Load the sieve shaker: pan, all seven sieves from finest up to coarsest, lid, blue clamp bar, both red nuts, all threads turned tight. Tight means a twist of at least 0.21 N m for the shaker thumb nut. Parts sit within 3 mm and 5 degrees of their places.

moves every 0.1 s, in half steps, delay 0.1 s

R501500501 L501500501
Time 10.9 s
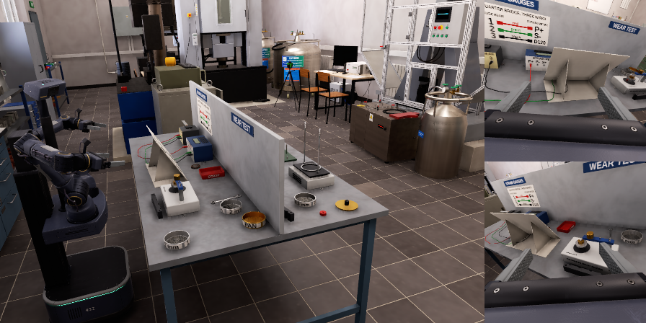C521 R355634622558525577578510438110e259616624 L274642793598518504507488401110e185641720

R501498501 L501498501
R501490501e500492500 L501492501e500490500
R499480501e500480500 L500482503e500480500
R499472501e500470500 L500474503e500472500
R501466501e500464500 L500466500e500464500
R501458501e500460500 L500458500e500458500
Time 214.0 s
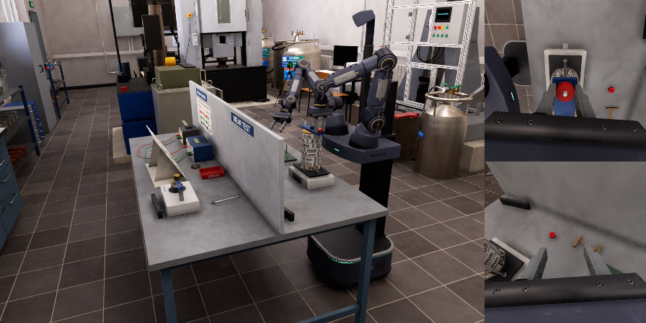C521 R544651769452557433419500559060e597571866 L596634700500600500400500493029e668545690

L500500500500606500500
L500500500500606500500
L501500501500606500500
L501500501500606500500
L501500501500608500500
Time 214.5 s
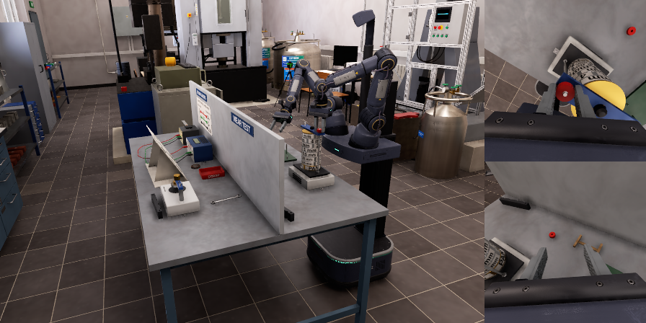C521 R544651770452557433419500559060e597570866 L596634700500600500439500579029e668546690

L501500501500600500510
L503500500500560500509
L503500500500522500500
hold
L503498500500492500500
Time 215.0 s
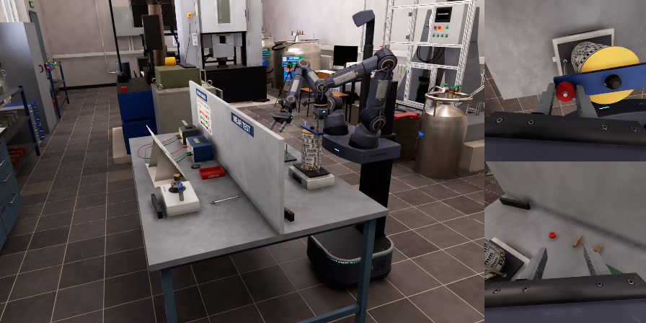C521 R543651770452557433419500559060e597570866 L596634700500600500492500600038e668546689

L503498500500456500500
L501498501500418500500
L500498500499398501500
L503498500499392501500
L503500500501394501500
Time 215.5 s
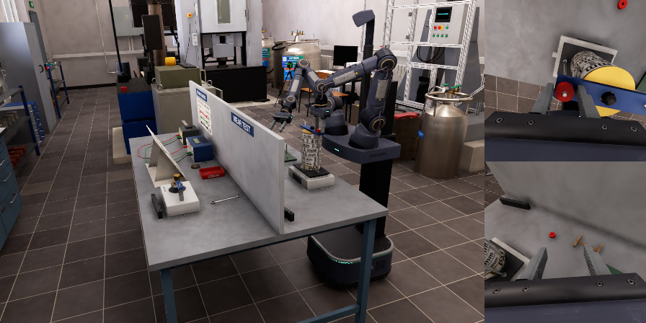C521 R544651770452557433419500559060e597570866 L596634700500600499437500577038e668545690

L503500500501394501500
L503500500500396500500
L503498500500396500500
L503498500500394500500
L501498501500394500500
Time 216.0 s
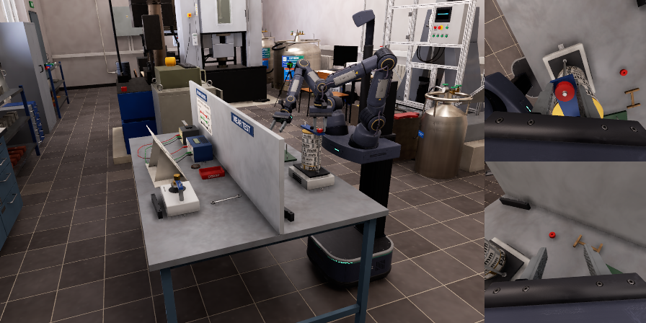C521 R544651770452557433419500559060e597570866 L596634700500600500401500489038e668545691

L500500500500394500500
L501500499501396501500
L503500500501394501500
L503498500500396500500
L503498500500394500500
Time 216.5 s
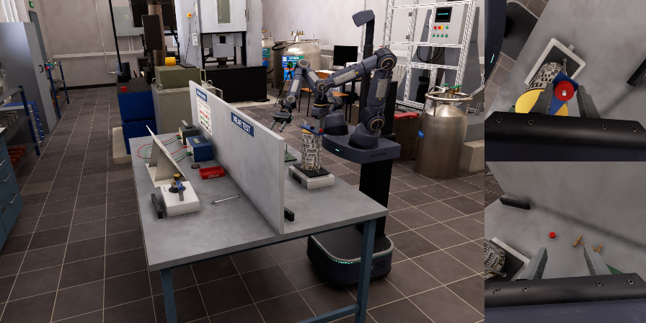C521 R544651770452557433419500559060e597570866 L596634700500600500454500411038e668545691

L503500500500394500500
L503500500500394500500
L503500500500396500500
L501498501501396501500
L501498501501394501500
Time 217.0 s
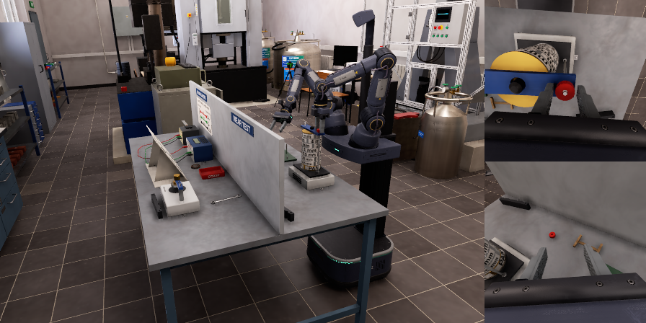C521 R544651770452557433419500559060e597570866 L596634700500600500548500412038e668544692

L503498500500392500500
L503500500500396500500
L503500500500396500500
L503498500500394500500
L501498499500396500500
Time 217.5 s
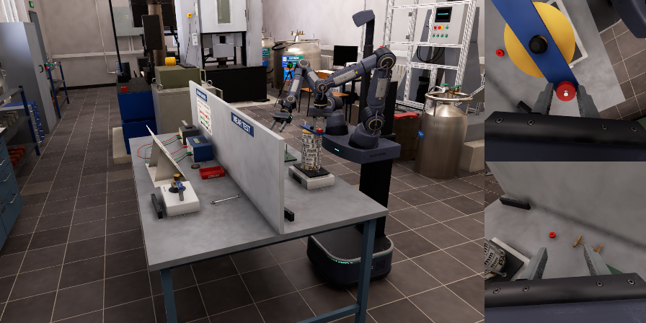C521 R544651770452557433419500559060e597570866 L596634700500600500600500493038e668544693

L501500499500396503500
L503500500500394503500
L504498501500394500500
L503498500500396500500
L500500500500400500500
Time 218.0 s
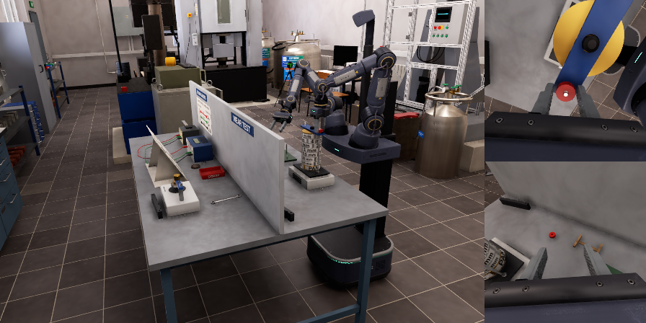C521 R544651770452557433419500559060e597570866 L596634700500600500561500579038e668544694

L503500500500438500500
hold
L503498500
L501498501500500500462
hold
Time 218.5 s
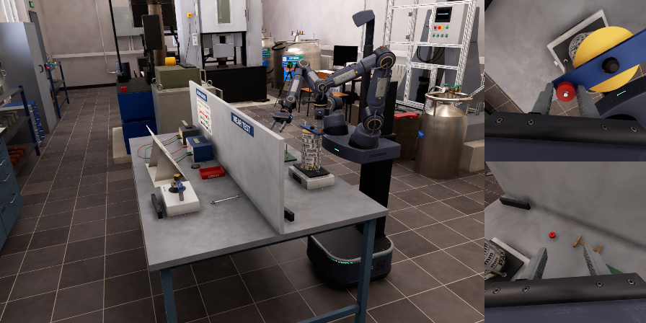C521 R544651770452557433419500559060e597570866 L596634700500600500528500596038e668544694

hold
hold
hold
hold
hold
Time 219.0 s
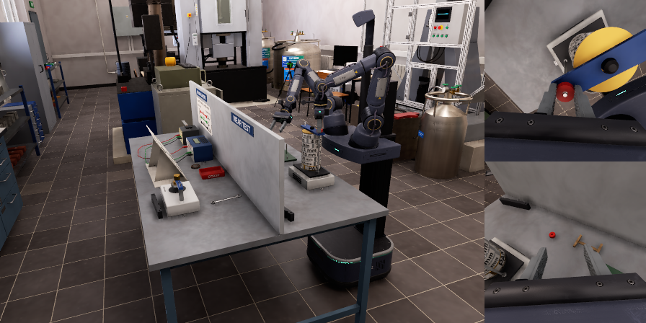C521 R544651770452557433419500559060e597570866 L596634700500600500528500596027e668544694

hold
L501500499500544500500
L501500499500588500500
L501500499500604500500
L503500497500606500500
L503500497500606500500
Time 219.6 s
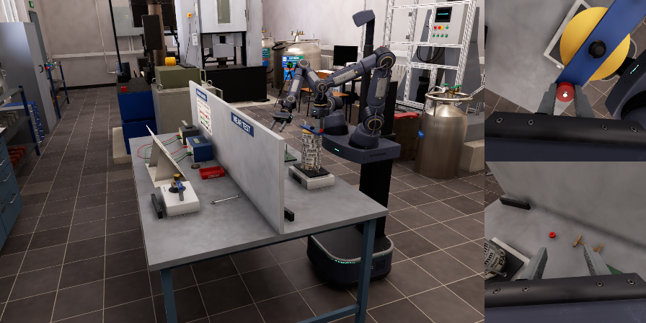C521 R544651770452557433419500559060e597571866 L596634700500600500578500562027e668544694

L503500497500604500500
L501500496500606500500
L500500497500608500500
L500500497500608500500
L500500497500604500500
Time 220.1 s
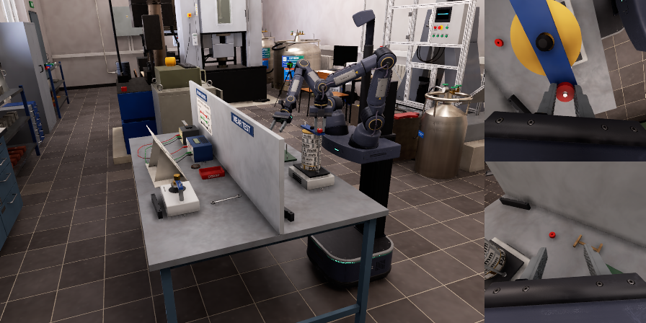C521 R544651770452557433419500559060e597571866 L597634700500600500595500469027e668544693

L500500497500606500500
L498500496499608499500
L497500497497604500500
L497500497499606501500
L497500497499606501500
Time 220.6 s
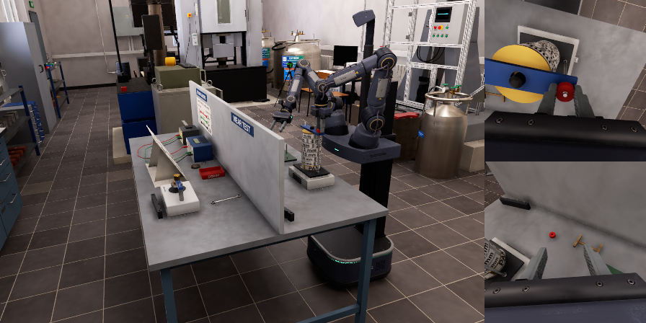C521 R544651770452557433419500559060e597570866 L597634700500600500527500404027e668545692

L499500499499606501500
L497500500499604501500
L497500500499606501500
L497500500499606501500
L497500500499606501500
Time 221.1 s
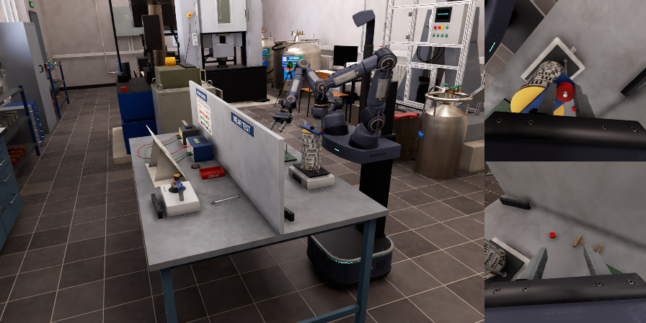C521 R544651769452557433419500559060e597570866 L597634700501600500435501424027e668545691

L499500501499608501500
L499500501499604501500
L499500501500606503500
L499500501500608503500
L500500503500606503500
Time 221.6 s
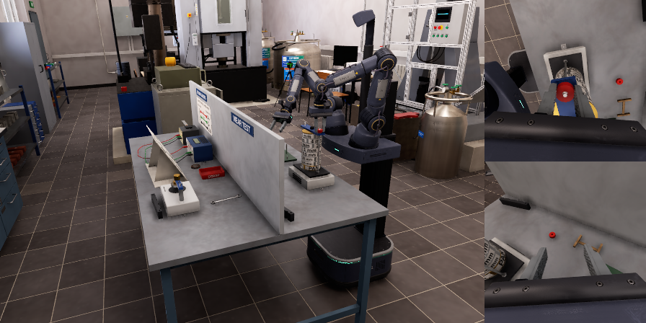C521 R544651769452557433419500559060e597570866 L596634699501600500401501513027e668545690

L500500503500604503500
L501500501501606501500
L501500501501608501500
L501500501501606501500
L501500501500600500500
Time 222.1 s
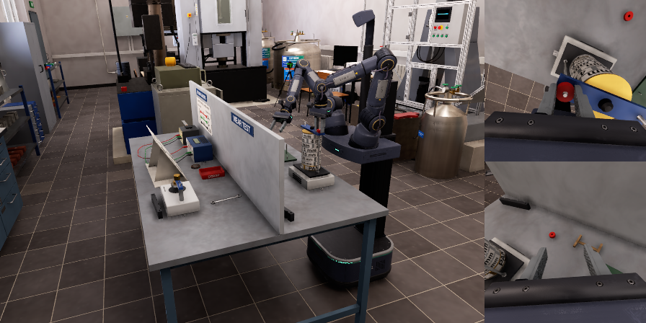C521 R544651770452557433419500559060e597570866 L596634700500600500457501590027e668546689

L503500500500560500500
L503500500501522501500
hold
hold
L503500500500500500513
hold
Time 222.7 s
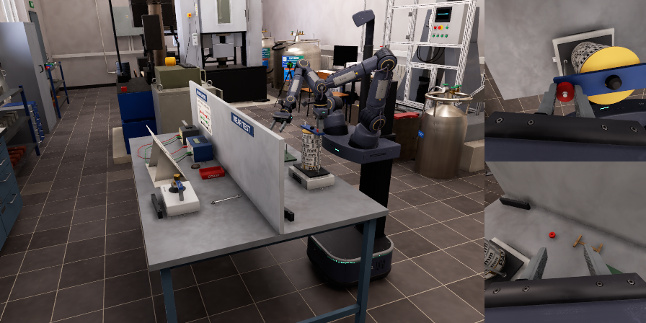C521 R544651770452557433419500559060e597570866 L596634700500600500492500600027e668546689

hold
hold
L503494500
L503476500
L497458500501498501513
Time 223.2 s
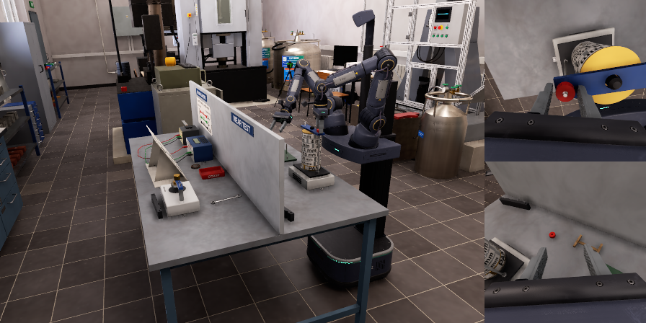C521 R544651770452557433419500559060e597570866 L596633700500600500492500600040e669546689

L476460503501494501500
L452478503500488500500e456504498
L428508503499482499500
L415532505500478500500
L413552508500476500500
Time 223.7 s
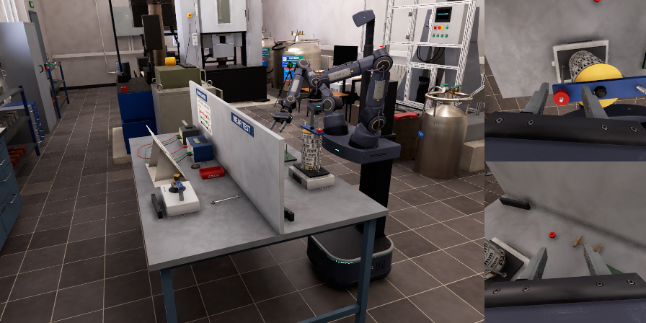C521 R544651770452557433419500559060e597570866 L584629700501600500482500598053e655548688

L417560512499478501500
L423568514500478503500
L432572517500480503500
L436580518500480503500
L437582519500482503500
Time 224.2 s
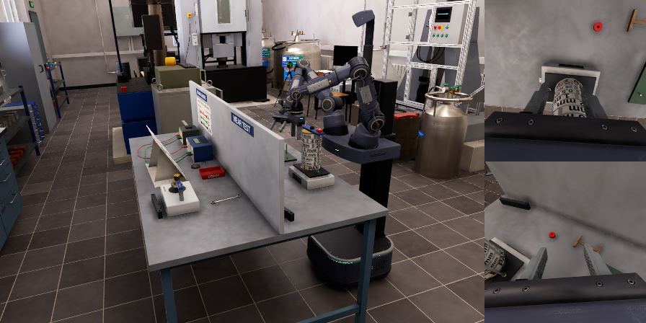C521 R544651770452557433419500559060e597570866 L562647704500600500462500593053e630557689

L442580520500482500500
L443580522500484500500
L442582523500484503500
L440580522500482503500
L442580523500482503500
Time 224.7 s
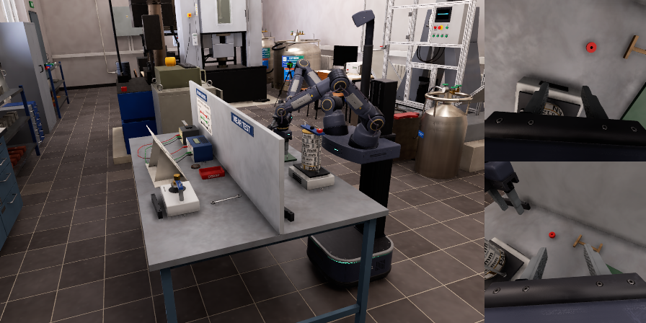C521 R544651770452557433419500559060e597570866 L546669710500600500447500585053e610573694

L443578522500484503500
L443578522500484500500
L446574521500484500500
L457560518500488503500
L472540513500492503500
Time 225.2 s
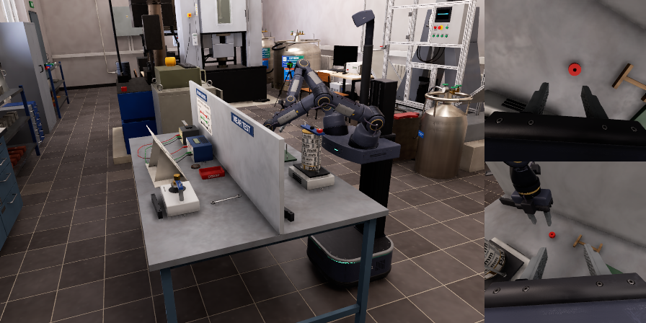C521 R543651770452557433419500559060e597570866 L530691716501600500435501576053e595593702

L488520505
hold
L501498499
hold
L501500499
L501520499
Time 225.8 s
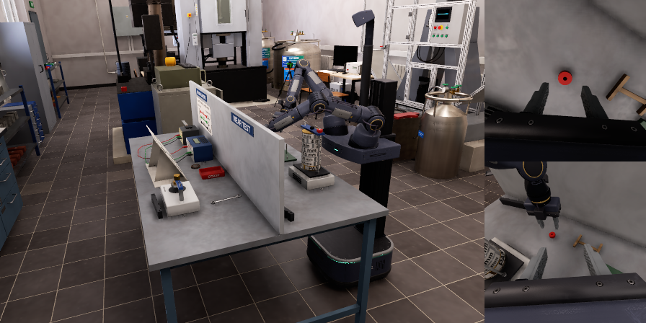C521 R544651770452557433419500559060e597570866 L527695717500600500433500574053e593596703

L501544499
L504556498
L501554499
L501544499
L503534500
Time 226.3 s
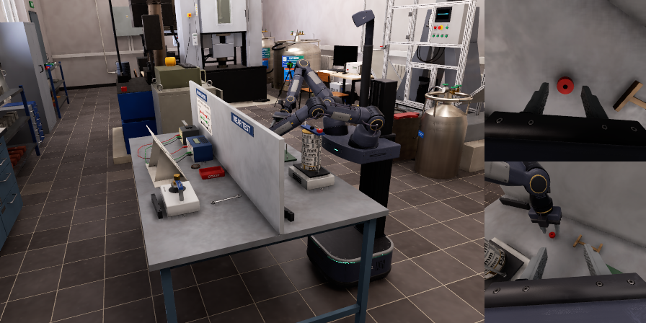C521 R543651770452557433419500559060e597570866 L527707717500600500433500574053e591605704

L503516500
L503504500
L501498499
L501498499500500500460
L501498499500500500460
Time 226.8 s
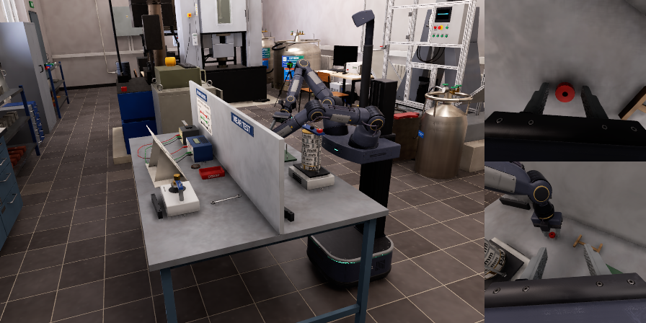C521 R544651770452557433419500559060e597570866 L527711717500600500433500574053e590607704

L503498500501500501460
hold
hold
L503498500500500500461
hold
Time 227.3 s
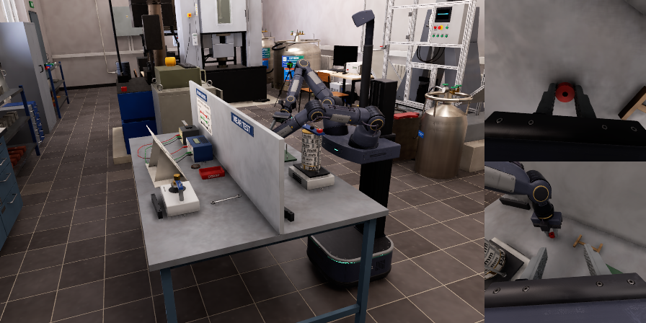C521 R544651770452557433419500559060e597570866 L527711717500600500433500574029e590607703

hold
hold
L501498499
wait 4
L503470500500496500500
L507440501500488500500
L517414502500464500500e520428507
